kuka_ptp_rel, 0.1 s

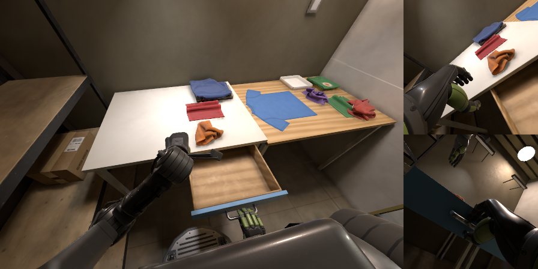R joints -53 12 -13 93 20 61 -16, 181 -206 723, 87 -1 -50, 50 0 87, 32, tips 15 23 124, 21 70 125, 4 71 125, -12 72 122, -27 73 109. L joints 33 3 -56 127 -13 -111 47, 405 -17 953, 26 -2 -97, -96 6 -26, 56, tips 15 -12 124, 21 -82 125, 4 -82 125, -13 -83 122, -28 -85 109. Torso joints 415. Base. Head -12 48. Camera 96 -18 1383, 65 -14 -74, -22 -98 0

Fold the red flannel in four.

R: GRIP(36.0)
